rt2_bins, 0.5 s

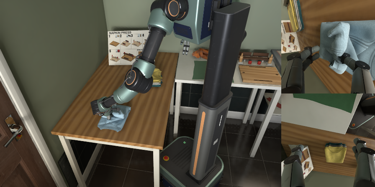R 350 -266 1032, 17 11 -98, -77 64 -6, 126, tips 0 -75 146, 12 74 147, -12 74 146. L 331 425 859, 42 -59 -69, -39 57 -72, 45, tips 0 31 145, 12 -30 146, -12 -31 146. Base. Camera -578 935 1740, 62 -51 -60, -66 -75 -5

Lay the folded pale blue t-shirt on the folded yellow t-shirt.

0 128 128 128 128 128 128 0 128 128 128 128 128 128 128 128 128 119 139 130 128 128 128 66 128 144 128 128 112 128 128 112 128 128 128 128
